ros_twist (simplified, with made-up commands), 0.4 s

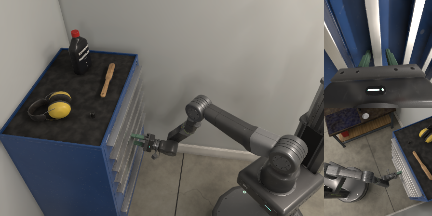R 401 -683 67, 69 -69 21, -15 15 98, 44. Camera 898 318 1362, -41 -59 -69, -81 58 -1

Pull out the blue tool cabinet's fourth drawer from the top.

twist: {linear: {x: 0.002, y: -0.002, z: 0.001}, angular: {x: 0.00, y: 0.00, z: 0.02}}
gripper: {position: 0.004}
